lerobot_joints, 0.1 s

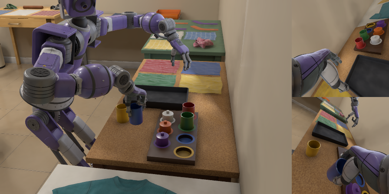R joints 104 82 -91 135 86 -45 -11, 365 -186 930, 0 0 -100, 48 88 0, 51, tips 15 13 124, 24 78 125, 6 79 125, -10 42 56. L joints 106 69 -79 109 83 -55 6, 519 237 983, 0 0 -100, -82 58 0, 72, tips 15 -3 124, 24 -90 126, 6 -90 126, -10 -40 66. Torso joints 426. Base. Camera 613 -1281 1541, -16 88 -44, 99 17 -2
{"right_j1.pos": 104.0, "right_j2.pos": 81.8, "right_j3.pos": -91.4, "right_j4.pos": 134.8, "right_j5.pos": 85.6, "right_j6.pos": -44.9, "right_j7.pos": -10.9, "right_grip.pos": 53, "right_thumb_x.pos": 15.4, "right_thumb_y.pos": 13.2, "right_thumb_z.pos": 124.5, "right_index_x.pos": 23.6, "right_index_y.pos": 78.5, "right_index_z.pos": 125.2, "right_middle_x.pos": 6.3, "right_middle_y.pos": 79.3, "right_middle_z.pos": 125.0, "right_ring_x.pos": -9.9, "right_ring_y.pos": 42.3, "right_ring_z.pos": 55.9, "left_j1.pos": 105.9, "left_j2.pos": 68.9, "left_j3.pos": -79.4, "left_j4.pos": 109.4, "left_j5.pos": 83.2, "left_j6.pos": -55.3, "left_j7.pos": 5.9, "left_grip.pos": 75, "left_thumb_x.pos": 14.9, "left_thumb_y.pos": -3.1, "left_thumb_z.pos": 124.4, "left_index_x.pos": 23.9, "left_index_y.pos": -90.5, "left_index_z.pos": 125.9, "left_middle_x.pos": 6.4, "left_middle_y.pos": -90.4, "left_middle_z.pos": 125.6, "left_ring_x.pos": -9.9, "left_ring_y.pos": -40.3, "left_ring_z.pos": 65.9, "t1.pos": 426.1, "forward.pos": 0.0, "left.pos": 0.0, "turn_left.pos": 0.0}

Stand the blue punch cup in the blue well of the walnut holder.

{"right_j1.pos": 105.0, "right_j2.pos": 80.3, "right_j3.pos": -89.7, "right_j4.pos": 133.4, "right_j5.pos": 81.0, "right_j6.pos": -46.3, "right_j7.pos": -0.6, "right_grip.pos": 37, "right_thumb_x.pos": 16.3, "right_thumb_y.pos": 30.1, "right_thumb_z.pos": 122.4, "right_index_x.pos": 22.7, "right_index_y.pos": 70.0, "right_index_z.pos": 124.2, "right_middle_x.pos": 6.2, "right_middle_y.pos": 70.8, "right_middle_z.pos": 123.2, "right_ring_x.pos": -9.9, "right_ring_y.pos": 42.4, "right_ring_z.pos": 55.8, "left_j1.pos": 106.0, "left_j2.pos": 68.9, "left_j3.pos": -79.4, "left_j4.pos": 109.5, "left_j5.pos": 83.2, "left_j6.pos": -55.3, "left_j7.pos": 5.9, "left_grip.pos": 75, "left_thumb_x.pos": 15.6, "left_thumb_y.pos": -3.2, "left_thumb_z.pos": 124.5, "left_index_x.pos": 23.9, "left_index_y.pos": -90.6, "left_index_z.pos": 125.8, "left_middle_x.pos": 6.3, "left_middle_y.pos": -90.5, "left_middle_z.pos": 125.6, "left_ring_x.pos": -9.9, "left_ring_y.pos": -40.3, "left_ring_z.pos": 66.0, "t1.pos": 426.1, "forward.pos": 0.0, "left.pos": -0.1, "turn_left.pos": 0.0}
